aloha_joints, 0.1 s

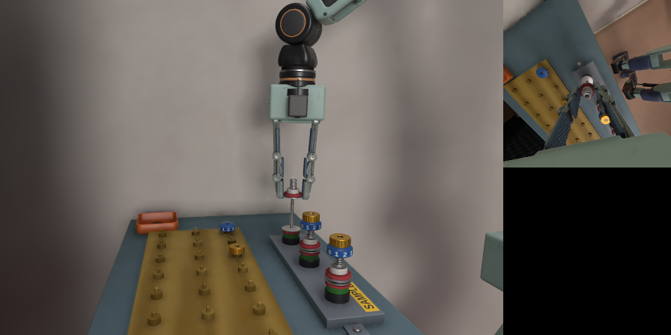R joints 51 14 13 110 -4 56 -112, 359 -274 976, 1 0 -100, -97 25 -1, 33. Torso joints 304. Base. Camera 568 377 1125, -19 -97 -17, -98 20 1
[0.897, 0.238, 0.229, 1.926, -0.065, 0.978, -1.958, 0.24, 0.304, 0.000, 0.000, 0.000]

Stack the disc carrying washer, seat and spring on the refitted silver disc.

[0.896, 0.241, 0.229, 1.929, -0.065, 0.973, -1.957, 0.00, 0.304, 0.000, 0.000, 0.000]
